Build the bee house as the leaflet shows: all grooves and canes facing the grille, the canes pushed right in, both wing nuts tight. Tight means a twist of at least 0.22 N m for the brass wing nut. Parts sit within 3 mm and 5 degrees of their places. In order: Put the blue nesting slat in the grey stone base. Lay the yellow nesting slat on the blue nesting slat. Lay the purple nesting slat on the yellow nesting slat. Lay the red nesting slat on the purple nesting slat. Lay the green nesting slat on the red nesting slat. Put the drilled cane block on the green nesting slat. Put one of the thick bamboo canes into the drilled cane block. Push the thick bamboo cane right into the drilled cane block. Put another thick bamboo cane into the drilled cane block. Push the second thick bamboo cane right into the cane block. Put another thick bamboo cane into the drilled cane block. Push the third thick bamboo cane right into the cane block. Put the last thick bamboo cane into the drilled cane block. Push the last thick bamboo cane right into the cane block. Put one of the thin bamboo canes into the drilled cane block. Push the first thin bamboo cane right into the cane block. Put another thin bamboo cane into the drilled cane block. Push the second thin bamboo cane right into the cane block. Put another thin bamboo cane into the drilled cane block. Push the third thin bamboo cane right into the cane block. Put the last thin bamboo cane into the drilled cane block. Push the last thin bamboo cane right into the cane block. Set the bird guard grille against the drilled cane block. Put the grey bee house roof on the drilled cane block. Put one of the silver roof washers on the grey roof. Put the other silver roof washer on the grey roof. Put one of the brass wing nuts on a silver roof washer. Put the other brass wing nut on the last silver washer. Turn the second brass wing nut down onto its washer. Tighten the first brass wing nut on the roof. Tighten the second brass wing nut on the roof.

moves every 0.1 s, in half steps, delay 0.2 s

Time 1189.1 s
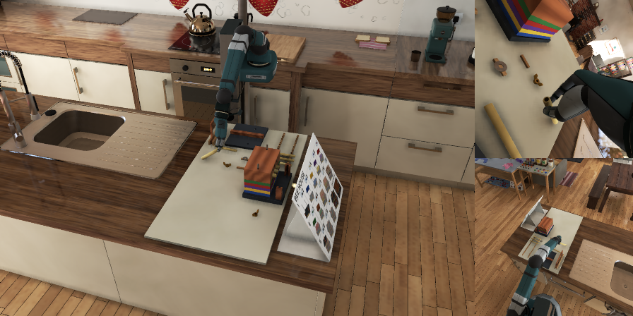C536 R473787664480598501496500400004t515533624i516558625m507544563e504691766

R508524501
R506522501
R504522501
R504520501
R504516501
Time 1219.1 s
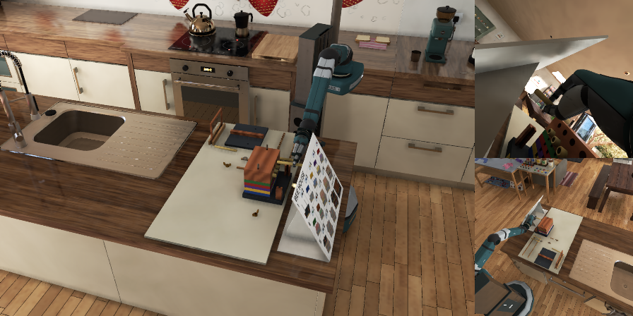C536 R553762601464559427482419444000t516536624i517558625m507545563e602707723

R491508491
hold
hold
hold
Rt500509498
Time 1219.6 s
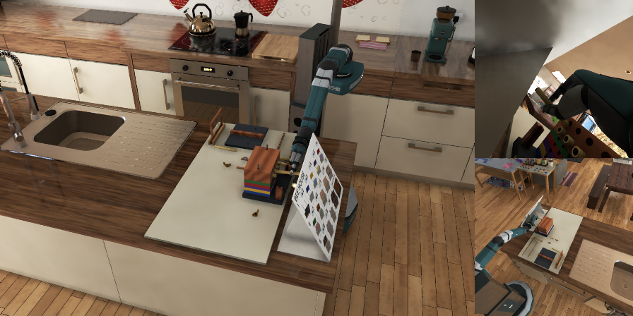C536 R550768594464558427482419445000t517536624i517558625m507545563e601718720

hold
R498498502
hold
R500498500500500500500
R500500500
hold
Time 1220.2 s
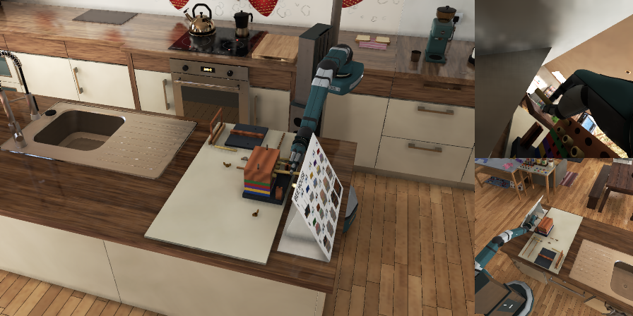C536 R549768594464558427482419445001t517536625i517558625m507545563e601717720

hold
R498500500502500502500
R496502499503500504500
R492502501501502504500
R490500503
R492500503
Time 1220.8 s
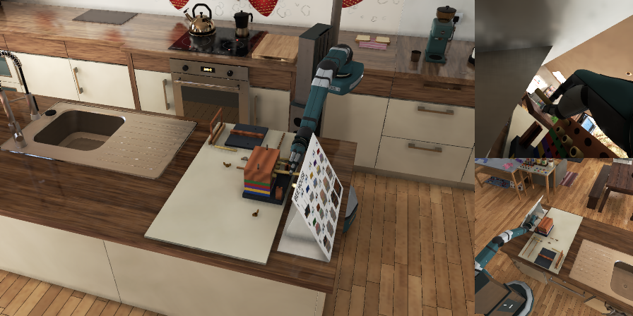C536 R549768594463558428483419444001t517536625i517558625m507545563e601718720

R494500501
R494500501
hold
Rt498510497
hold
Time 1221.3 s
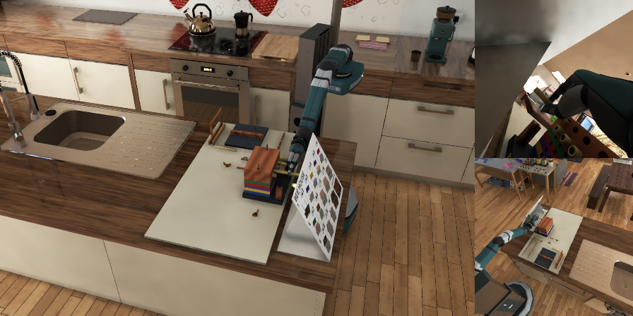C536 R547768594462558428483419444000t518536625i517558625m507545563e600719721

hold
R502500500
R506500499
R509498495501498504500
R509498493503498506500
hold
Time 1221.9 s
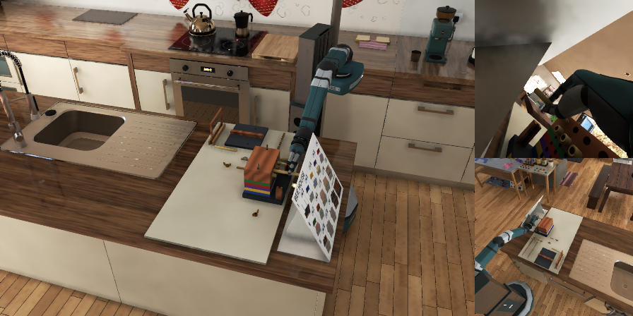C536 R548768594462558428483419444000t517536625i517558625m507545563e600718721

R502500500
hold
hold
hold
hold
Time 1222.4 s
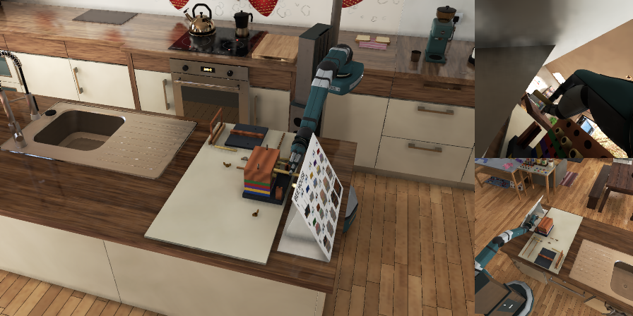C536 R549768593461558428486419443000t515536624i517558625m507545563e601719720

R502498500
hold
hold
R500500500
hold
hold
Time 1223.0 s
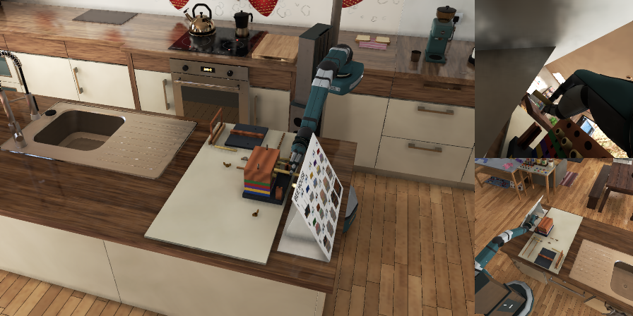C536 R549768593461558428486419443000t515536624i517558625m507545563e601718720

R496502499
R494502501502500502500
R492502503502502502500
R492500503
R492500503
R494500501
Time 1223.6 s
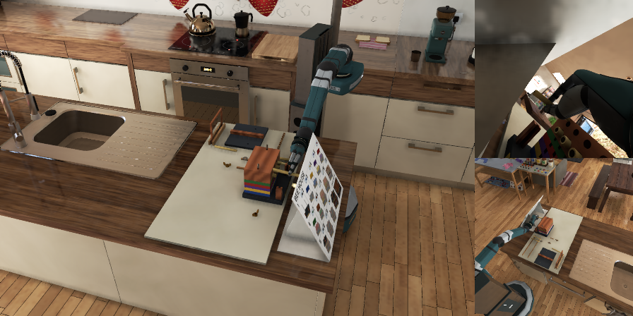C536 R548768594460558429486420442000t515536624i517558625m507545563e601719720

hold
hold
R496498501
hold
hold
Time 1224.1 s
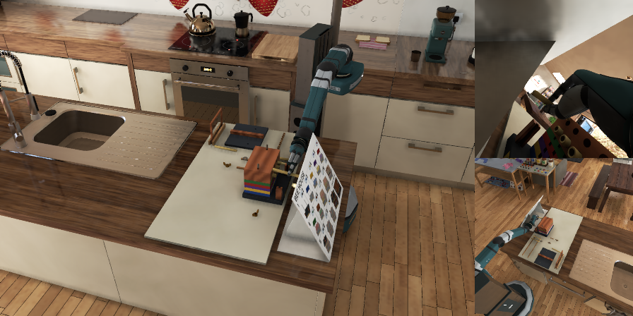C536 R547769594460558429486420442000t516536625i517558625m507545563e600719720

R504500501
R508500499
R508498497500498498500
R508500497499498496500t502509497
R506500499
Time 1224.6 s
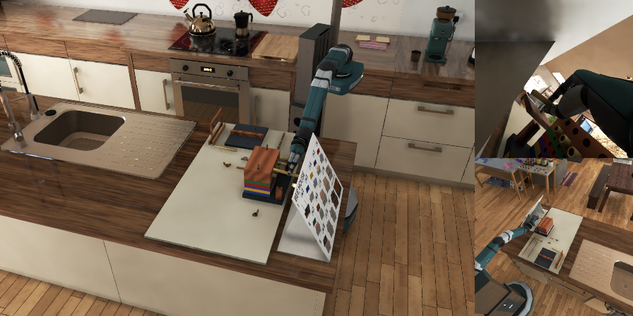C536 R547769594460558429486420442000t515536624i517558625m507545563e600719720

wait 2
R500500500
hold
R504500499
R506500499
R504500499502500502500
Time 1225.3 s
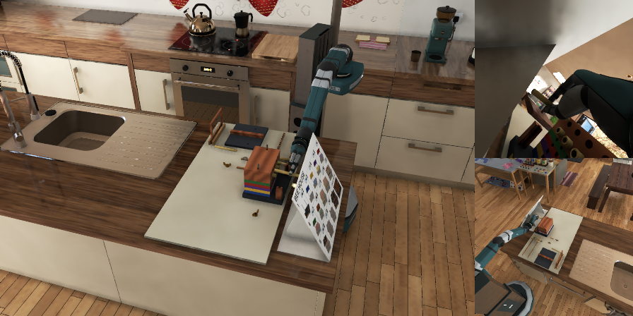C536 R549769593461558428485420443000t515536624i517558625m507545563e601719720

R502500500
hold
hold
R500500500
hold
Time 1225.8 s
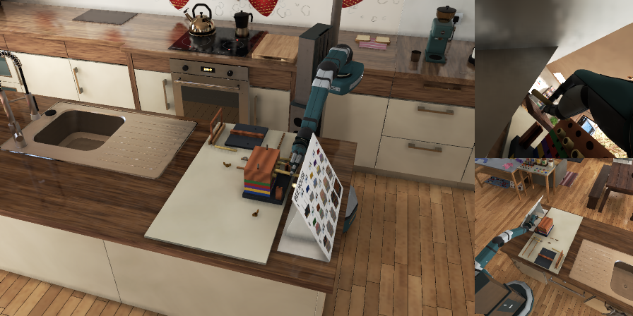C536 R549769593461558429486420442000t515536624i517558625m507545563e601719720

hold
R500500502
R500500502500500498500
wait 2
R496500501498500498500t503510497
R494498503
R492498503498502498500
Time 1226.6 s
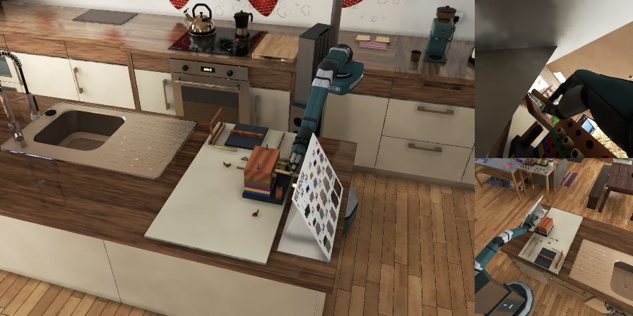C536 R549769593461559429485420442000t515536624i517558625m507545563e601719720

R492498503
R492500503
R494500501
hold
hold
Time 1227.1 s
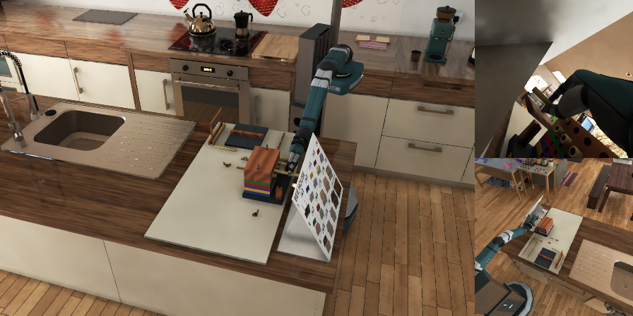C536 R547769594462559429483420443000t517536624i517558625m507545563e600719720

hold
R491498505500502498500
R481498507t500510497
R470498510500504500500
R462500513500506500500
R464498513
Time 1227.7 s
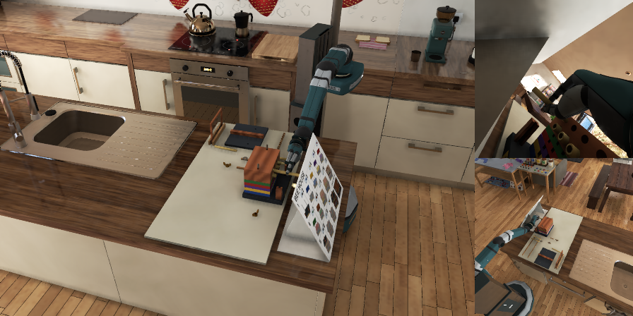C536 R546768594462559429482420443000t517536624i517558625m507545563e599719721

R470498510498504500500
R483498506
hold
hold
hold
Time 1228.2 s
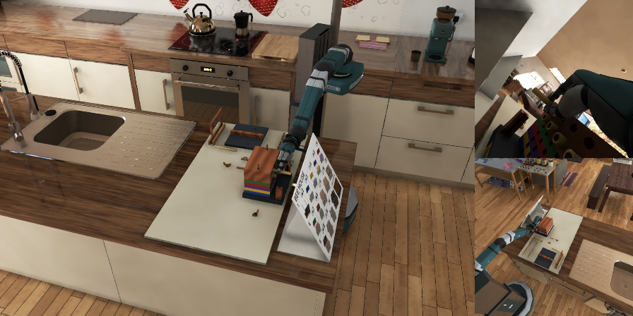C536 R537768597459559430480419444000t516536624i517558625m507545563e597721722

R500500500t500505499i500495499
Rt500499500i500499500
Rt500498500i500502500
Rt500496500i500504500
hold
Rt500497500i500502500m500500501
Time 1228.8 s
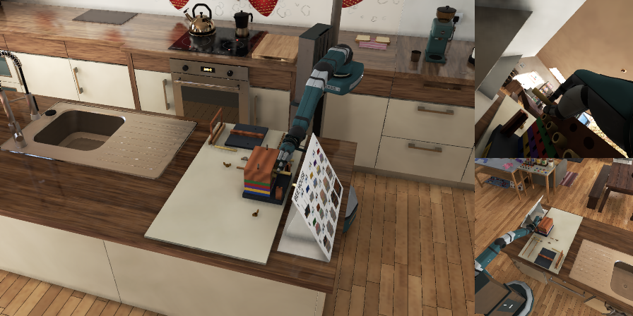C536 R537768597459558430480419444003t516534625i516559626m507545563e596721722

Rm500499505
Ri499501500m500499504
Rm500499507
Rm500500504
R506500499m500501504
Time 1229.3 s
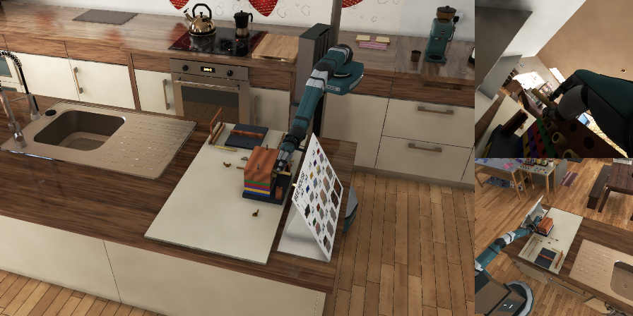C536 R537768597459558430480419444008t516531625i516563626m507544566e596721722

R517500494500498500500m500500502
R534500488500496500500m500500502
R553500483502492500500m499500502
R557500483502492500500
R544500490500494500500m500500502
